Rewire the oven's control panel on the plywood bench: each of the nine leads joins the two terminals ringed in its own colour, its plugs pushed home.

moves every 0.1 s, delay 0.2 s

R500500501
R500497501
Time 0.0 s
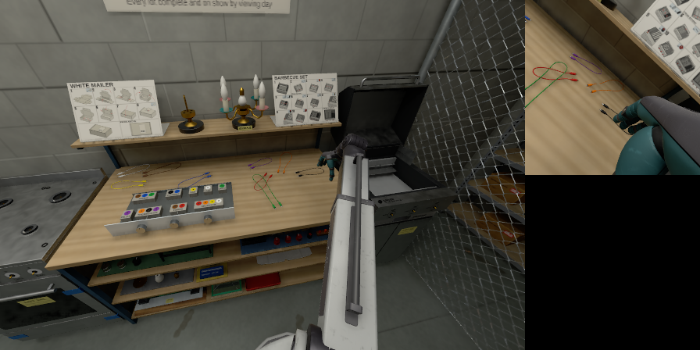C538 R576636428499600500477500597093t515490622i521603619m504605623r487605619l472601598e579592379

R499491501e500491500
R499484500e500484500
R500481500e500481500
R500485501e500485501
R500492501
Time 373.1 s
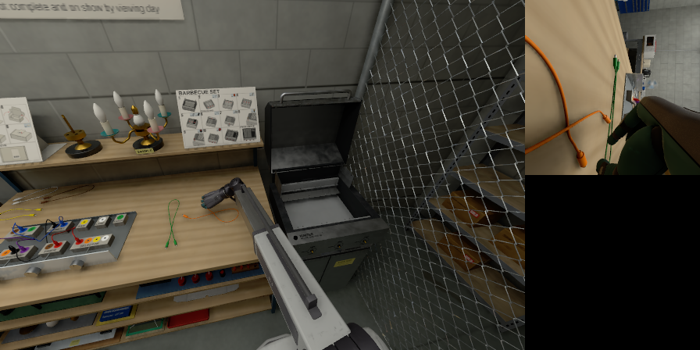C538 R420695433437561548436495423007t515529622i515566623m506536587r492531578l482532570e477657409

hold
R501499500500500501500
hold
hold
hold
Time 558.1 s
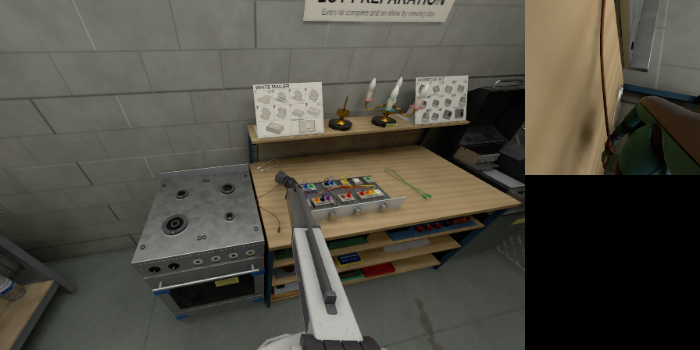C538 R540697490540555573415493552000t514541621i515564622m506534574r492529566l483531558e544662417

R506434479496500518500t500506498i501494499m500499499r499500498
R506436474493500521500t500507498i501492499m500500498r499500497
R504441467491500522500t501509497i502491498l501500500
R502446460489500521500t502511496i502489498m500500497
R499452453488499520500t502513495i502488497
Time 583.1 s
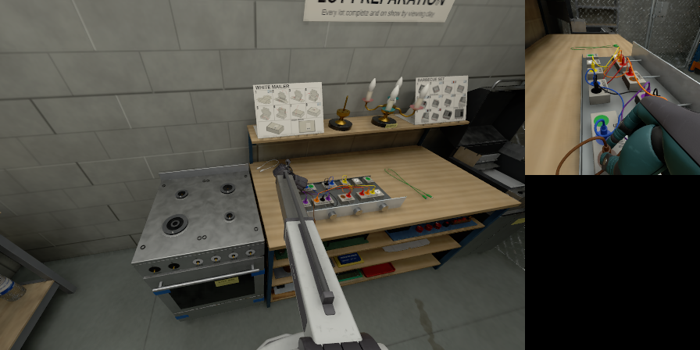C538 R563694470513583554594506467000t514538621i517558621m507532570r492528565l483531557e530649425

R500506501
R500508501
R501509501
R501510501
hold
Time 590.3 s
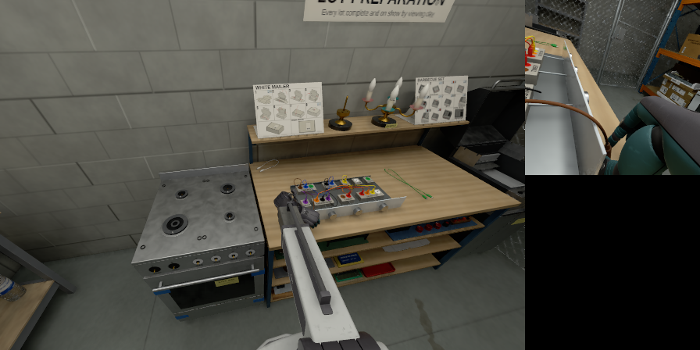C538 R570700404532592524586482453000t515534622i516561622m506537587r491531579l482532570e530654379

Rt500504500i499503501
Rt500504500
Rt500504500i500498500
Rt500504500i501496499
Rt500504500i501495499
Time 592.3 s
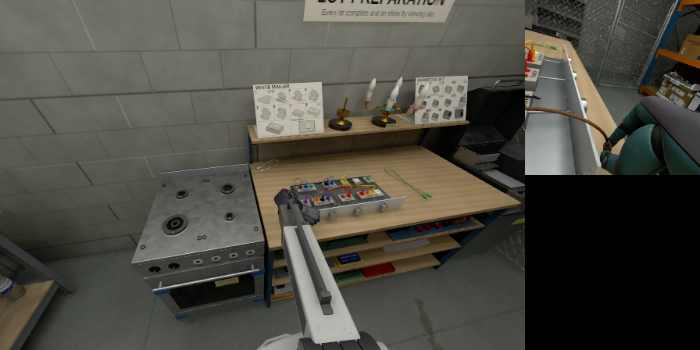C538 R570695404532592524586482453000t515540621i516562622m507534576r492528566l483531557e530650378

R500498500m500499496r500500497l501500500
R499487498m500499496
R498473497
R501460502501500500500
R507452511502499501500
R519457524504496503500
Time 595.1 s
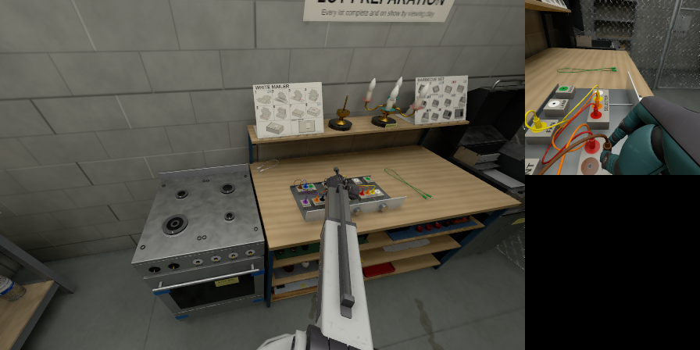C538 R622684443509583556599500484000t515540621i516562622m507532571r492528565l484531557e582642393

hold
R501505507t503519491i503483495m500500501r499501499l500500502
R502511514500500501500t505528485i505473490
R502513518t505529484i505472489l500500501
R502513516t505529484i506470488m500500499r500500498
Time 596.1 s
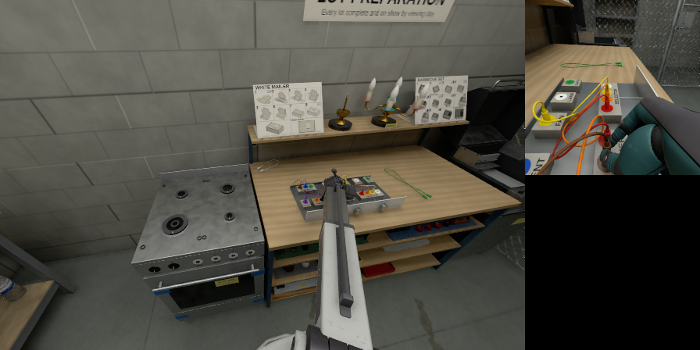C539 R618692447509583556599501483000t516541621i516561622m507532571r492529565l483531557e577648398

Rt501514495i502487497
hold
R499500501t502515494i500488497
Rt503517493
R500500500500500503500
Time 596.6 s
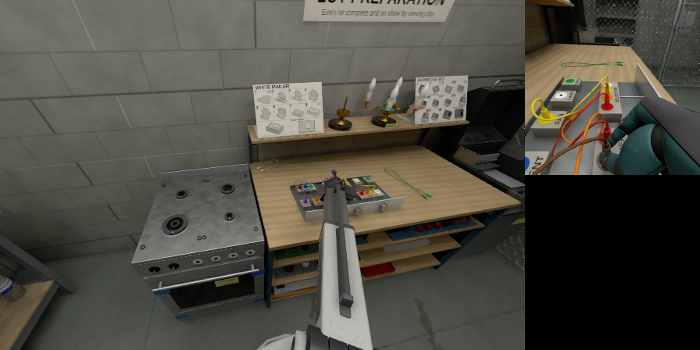C538 R623693450508582556599501484000t515540623i516561622m507532570r492528564l483531556e583649400

R501501500499500509500
R501501500498500509500
R501501500499500505500t504519491i502487496
R500502500i502486496
R500504500t503519491i502485496
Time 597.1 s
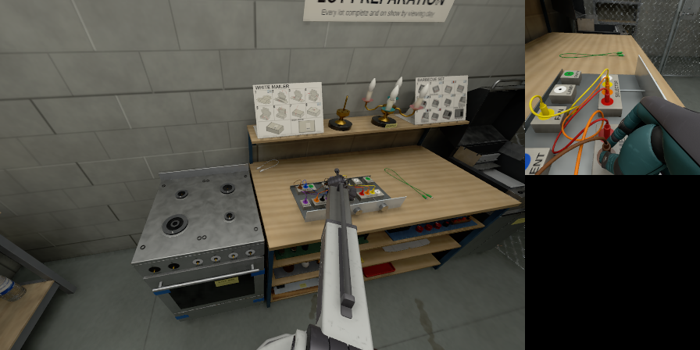C539 R618694447500584555598511483000t516540622i516561622m507533570r492528564l483531556e581647398

R500505501i502483495
R500506501i503480494
R499508501t502520490i504478493
R499510501t501522489i505475491
R499511502t500524488i504472490
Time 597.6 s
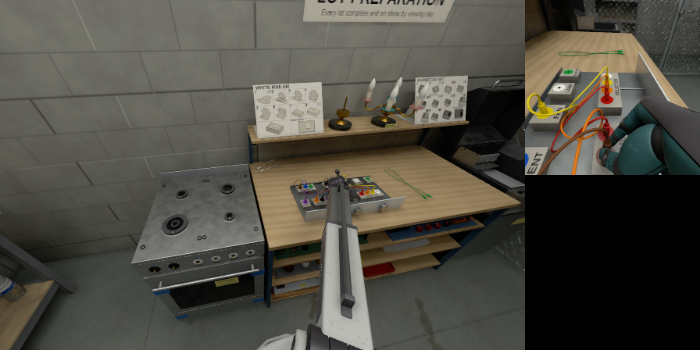C538 R623695450500583555598511484000t518542621i516563622m507532570r492528564l483531556e587648401

Rt499522489i505471489
Rt497520490
Rt496519490
hold
R497507502499500499500
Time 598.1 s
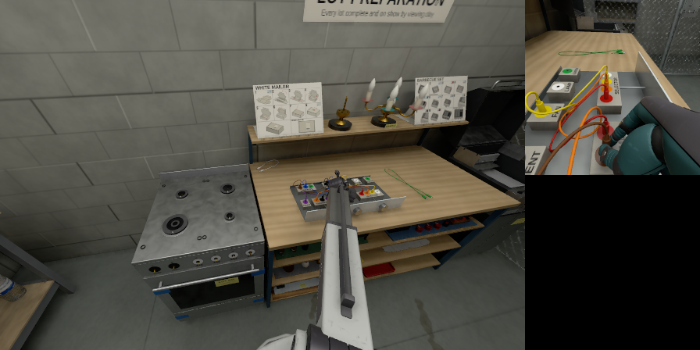C538 R623696450500583555598510484000t521545620i516563622m507532570r492528564l483531556e587649401

R495507502498500494500
R494507502498500490500t495519490
R496508502498500493500
R497508502
R498508502t494518491
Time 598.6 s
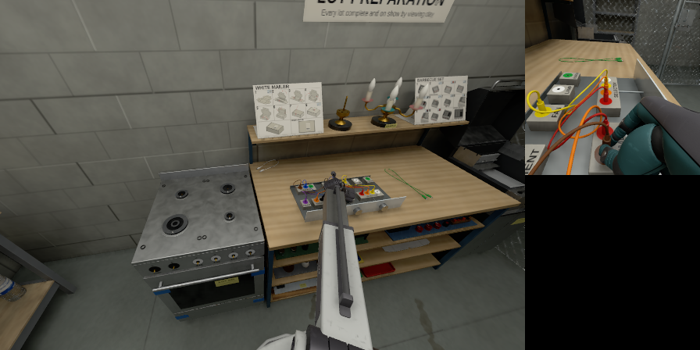C538 R622697449509584554599500484000t520545620i515564622m507532570r492528564l483531556e582652401

hold
hold
Rt502519490i504478491
Rt503520489
R500502503t502513493i503483494m500500503r499501502l500500502
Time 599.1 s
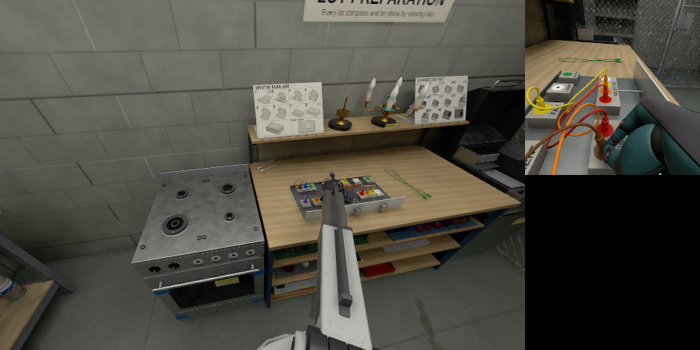C538 R622698449509584553599499484000t516548619i517557621m506533570r492528564l483531556e582653401

R500501503t500498500i501495499m500501506r500499505l500501508
Rt498486503i499504501m500501512r499501509l499501512
R499501503t498485503i499506501m500502509l500501508
Ri499507501r500501505
Ri499507501m500503507r500501503l500501502
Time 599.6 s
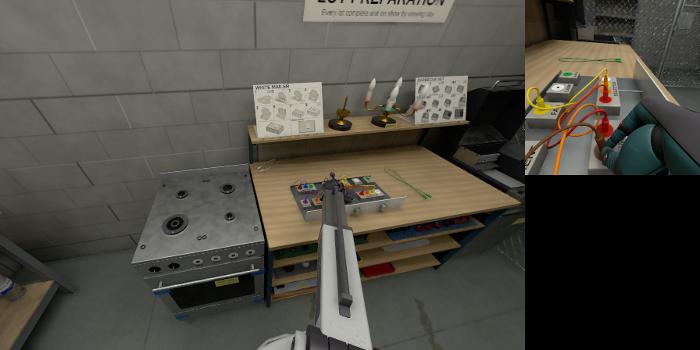C538 R622698449509584553599500484000t516538621i516559622m506534580r492529573l482531565e582653401

R500501502m500502506r500501503l500501502
Rl500501502
Rt500498500r500501502l500501504
Ri500498500
R500499501l500500502
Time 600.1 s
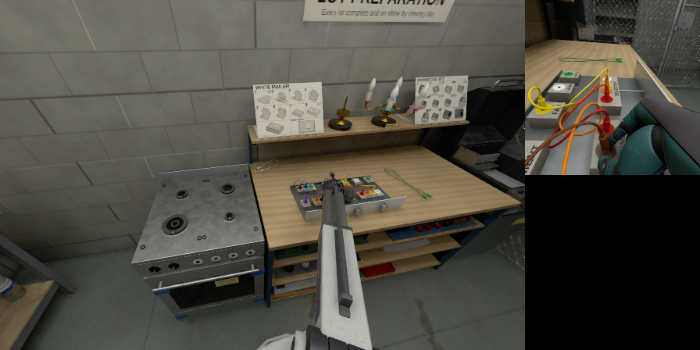C538 R622698449509584553599500484003t515533622i515566623m506536586r492530577l482532568e582653401

R502494504l500500501
R504489507i500498500
R503491506
hold
R500500501
hold
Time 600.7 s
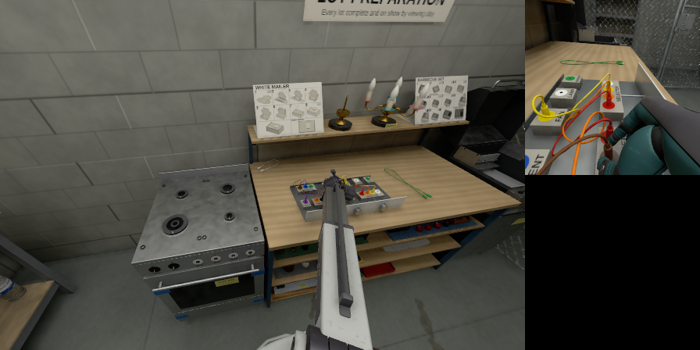C539 R618695448509584553599500483003t515532622i516563622m506537587r492531578l482532570e578650401

hold
R499500500
R499499499
hold
hold
hold
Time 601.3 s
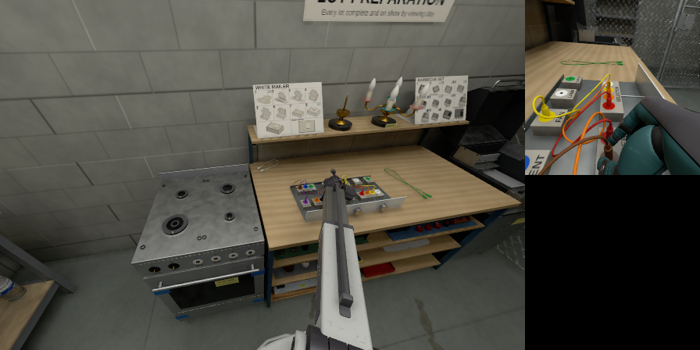C539 R618694448509584553599500483003t515532622i516563622m506537587r492531578l482532570e578650400

Rt500503500i500497499
Rt500505500i501495499
Ri501497499
Rt500504500i500503501
Rt500501499i499507501
Rt500505498i499502500m500499499r500500498l501500499
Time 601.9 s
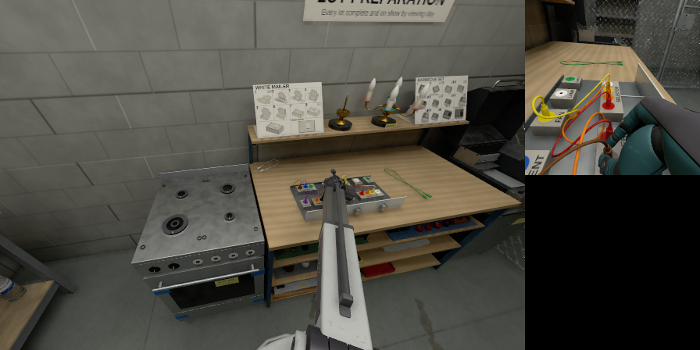C539 R618694448509584553599500483000t515535622i516560622m506537587r492531578l482532570e578650400

Rt501509497i501494499m500498496r500499496l501499496
Rt501512496i501489498l502499496
Rm500498496r500499496l502499496
Rt501510497i501490498m500498496r500499496l501499496
Rt501512496i502490497m500498496r500499496l501499496
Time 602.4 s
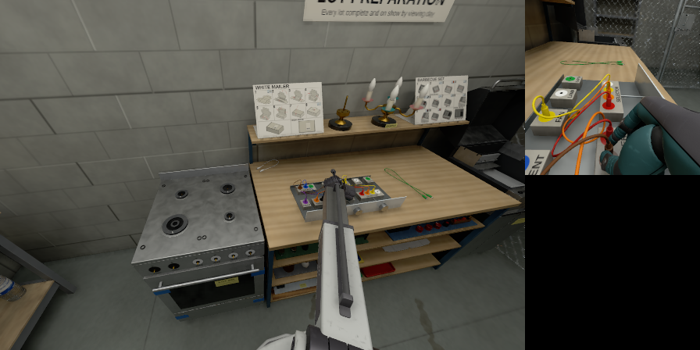C539 R618694448509584553599500483000t515540621i516562622m506535583r492530575l483531566e578650400

Rm500498496r500499496l501499496
Rm500499496r500499496l501500496
Ri501490498m500499496r500499496
Rt501511496m500499496r500499496l500500498
R500500500t502518492i503481494m501499496r500500496l500501499
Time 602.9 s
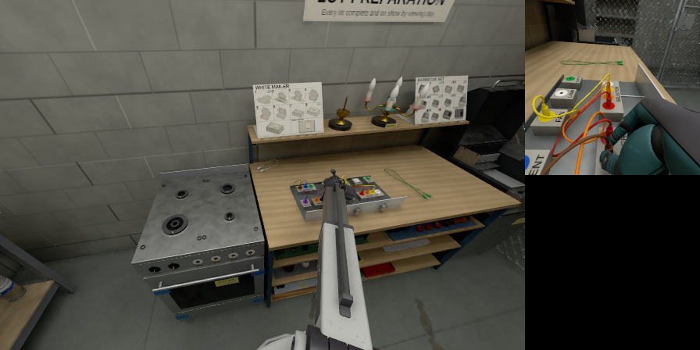C538 R623694451509584553599500484000t515540621i516562622m506534580r492529570l484530560e583650402

R500501499t504528485i506469488m501499496
Rt504532481i506466485m501499496r500500497
Rt505532481m500499496r500500497l500500499
Rm500499496
hold
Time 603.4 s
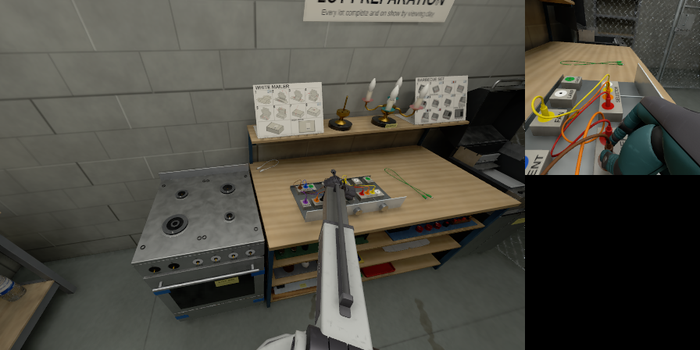C538 R623694451509584553599500484000t516541621i516561622m507533574r492528566l483531558e583650402

Rm500500497r500501497
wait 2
R498503501
R497504501
R498506500
R498508500
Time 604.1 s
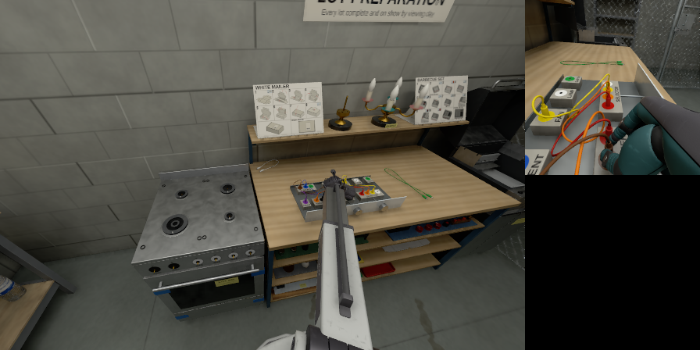C538 R623694451509584553599500484000t516541621i517561622m507532570r493529564l483531556e583650402

R499509501
R499509502
R499509502
hold
hold
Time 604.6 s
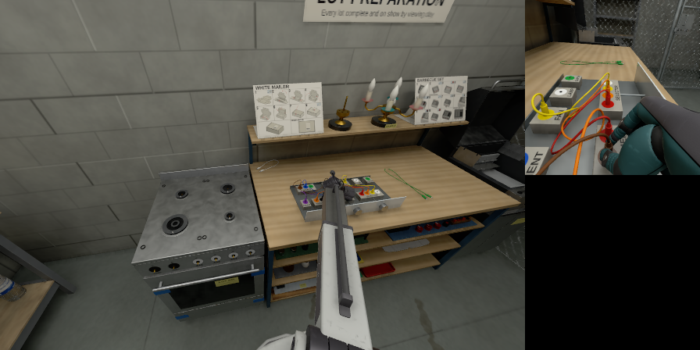C538 R622695451509584554599499484000t517542621i517562622m507532570r493529564l483531556e583651402

R499509501
R499510501
R500511502
R500512502
hold
hold
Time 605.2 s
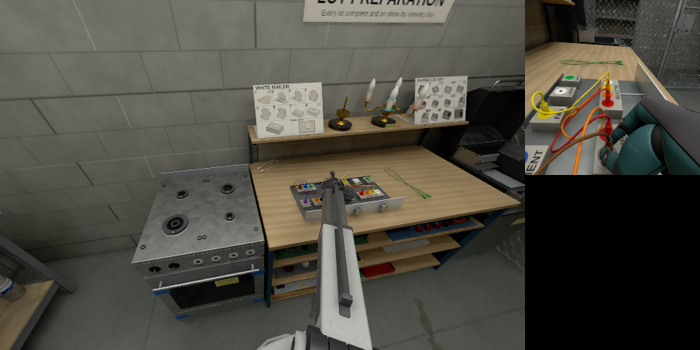C538 R622696451509584554599499484000t517542620i517562622m507532570r493529564l483531556e583652403

hold
R499506502t501516493i502481495r500500499
R499504502t500499500i500501500r500500499
R499502501r499500500
R500501501t500499500r499500500
Rt500499500i500499500r500500499
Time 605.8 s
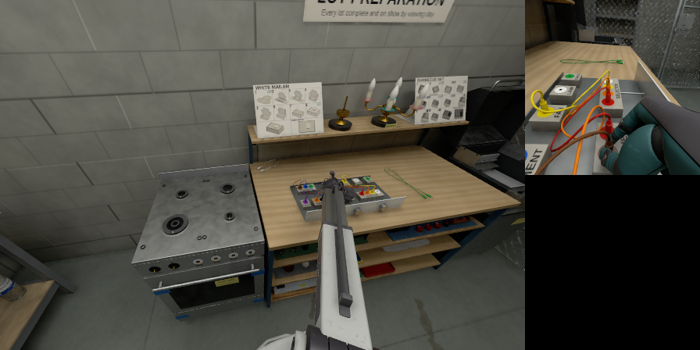C538 R622697451509584553599500484000t518541620i517565623m507532570r493529564l483531556e582652402

Rt500499500i499500500r500500499
Rt500496500i500503500
R499500501
Rt500498500i500503500
Rt499495501i499500500m500501507r500500503l500500505
Rt498494501r500499506
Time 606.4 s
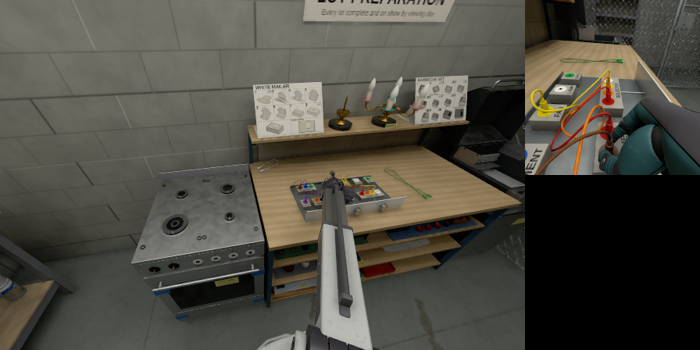C539 R617697448509584553599500483000t518538620i517567623m507532570r492529564l483531557e577652400

Rt498494501i499498500m499503512r499501509l500501510
R500498499t498495501l500500505
R499487493m499503508r499501505l500500506
R497473486m500502505r500501503l500500505
R492457485499497499500r500501503
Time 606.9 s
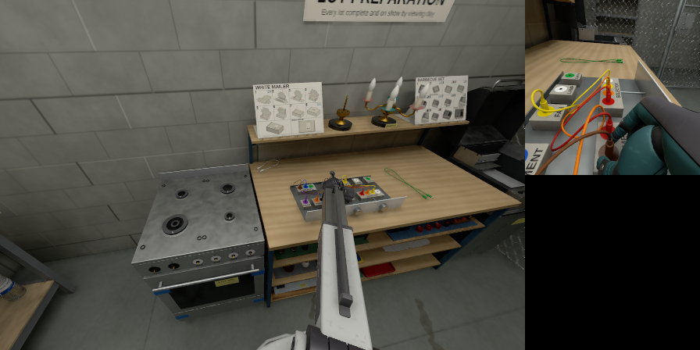C538 R622697450509584553599500484004t516531622i515567623m506535581r492529573l482531565e582652402

R485446490498494498500r500501502
R469452496495485494500m500500501r500501502l500501502
R453464500491476491500
R444477502489472489500
R443486504489471487500l500501501
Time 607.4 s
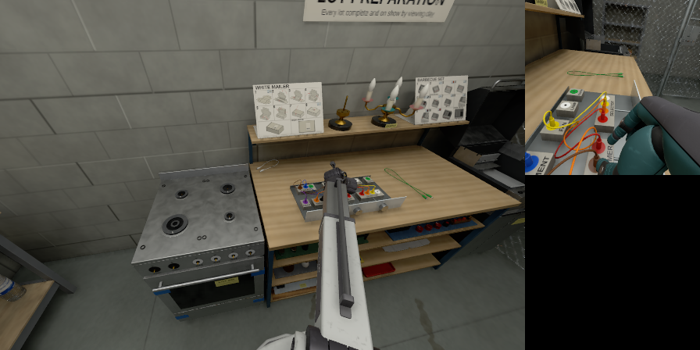C539 R607673442506587550600493499007t515529622i515566623m506536586r492531578l482531570e567631390

R444491505489470486500
R445494505489470486500
R446498506489471485500
R448501507490471484500
R449504509490471483500
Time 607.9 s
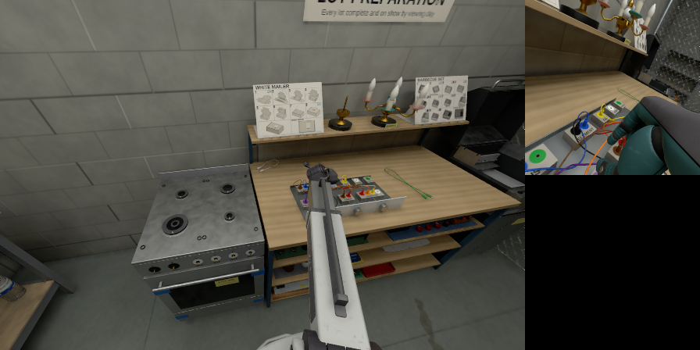C538 R582666445506594533580475554007t515529622i515566623m506536587r492531578l482532570e554626386

R449507510490472483500
R450510511491472483500
R450512513492472482500
R450515515492472481500
R450518516492473481500
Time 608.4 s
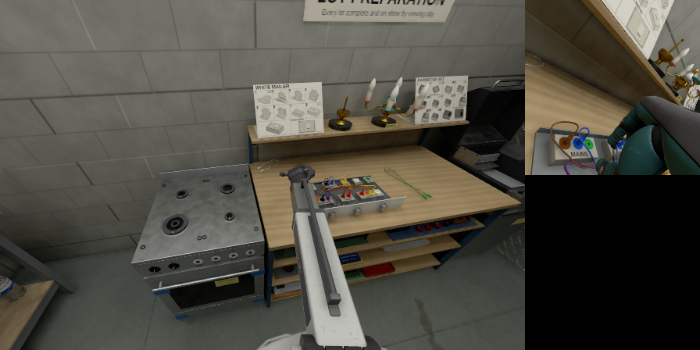C538 R558668449521595524538470588007t515529622i515566623m506536587r492531578l482532570e540628387

R449522517493473481500
R448525519493473480500
R448528520494473480500
R448531520494473480500
R453531518495476482500
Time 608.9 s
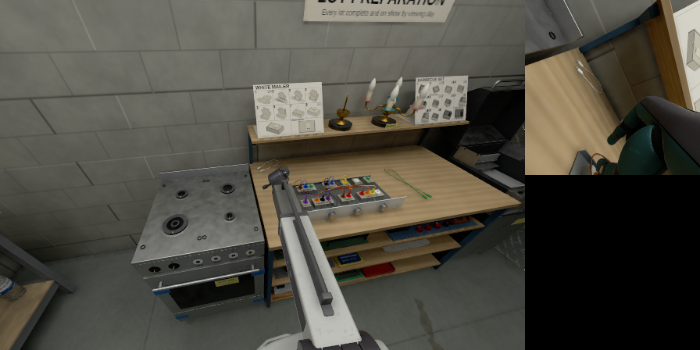C538 R529679458545585529474482595007t515529622i515566623m506536587r492531579l482532570e518639395

R459530516497480486500
R470525513498486490500
R481518510498491493500
R491510505
hold
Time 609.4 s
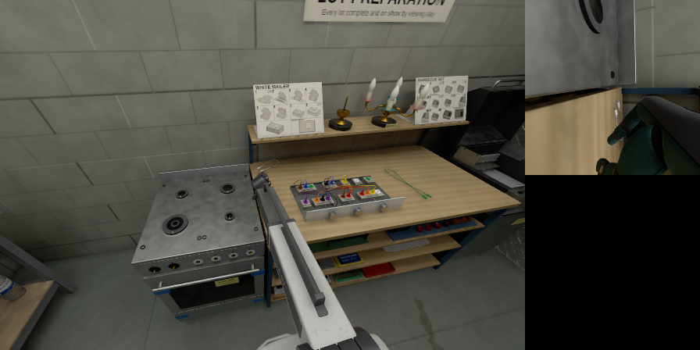C538 R508693467555573542440500580007t515529622i515566623m506536587r492531579l482532570e505650403

R501501500500499501500
hold
hold
hold
hold
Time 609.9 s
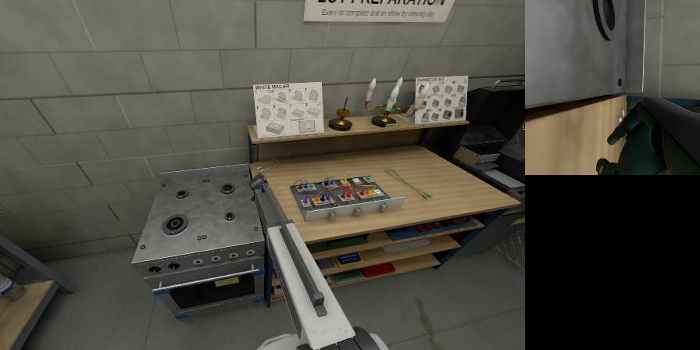C538 R506695468554572543437501578007t515529622i515566623m506536587r492531579l482532570e505651403

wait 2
R501500501
hold
R501500500
hold
B503499500
B513497500
B527494500
B540491499
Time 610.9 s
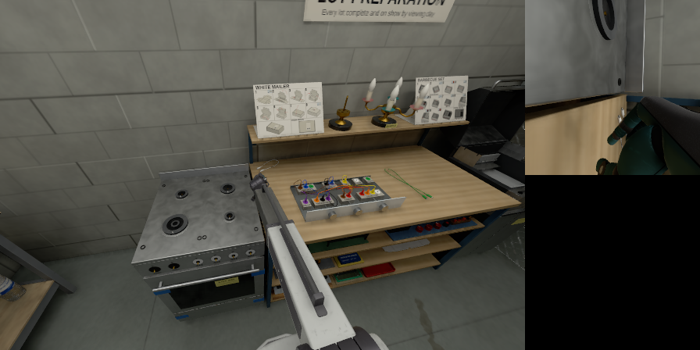C538 R507695468554572543437501578007t515529622i515566623m506536587r492531579l482532570e505651403

R501503504 B548489499
B552488499
B551489500
B546490500
B536492499
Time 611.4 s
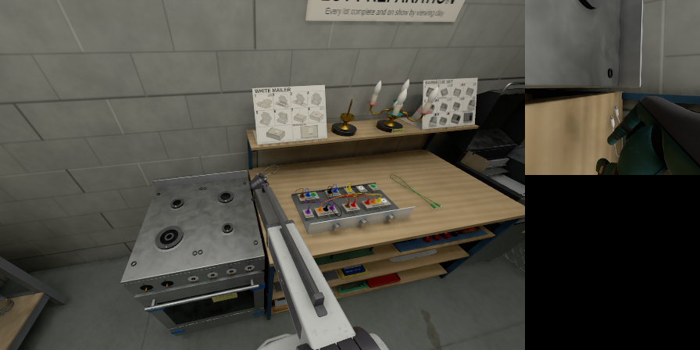C537 R502690474555572542439501579007t515529622i515566623m506536587r492531579l482532570e499645412

B523495499
B510498500
hold
hold
hold
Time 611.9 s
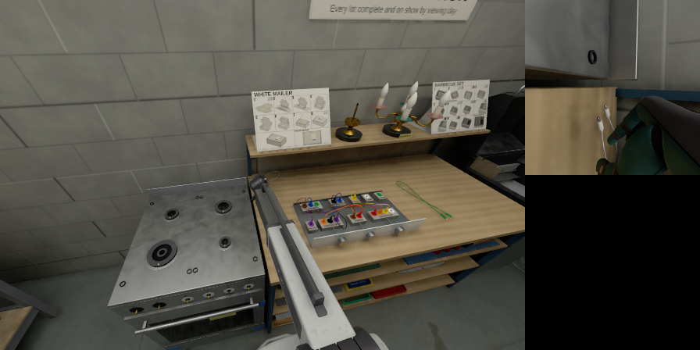C537 R500688474555572541439501579007t515529622i515566623m506536587r492531579l482532570e497644408

hold
R495501513
R491501525
R490502535
R492503538
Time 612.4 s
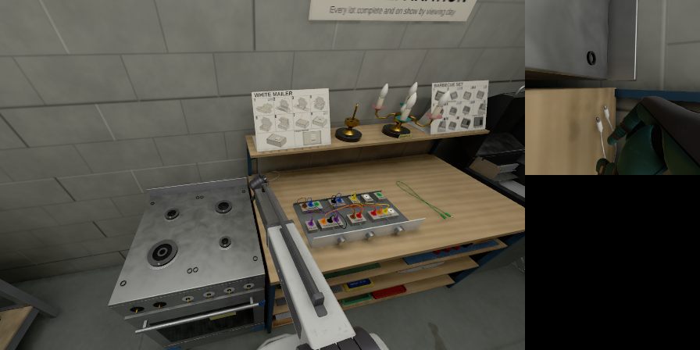C537 R499688476555572542439501579007t515529622i515566623m506536587r492531579l482532570e496644411

R494502533
R496501523
R498500512
hold
R501500500
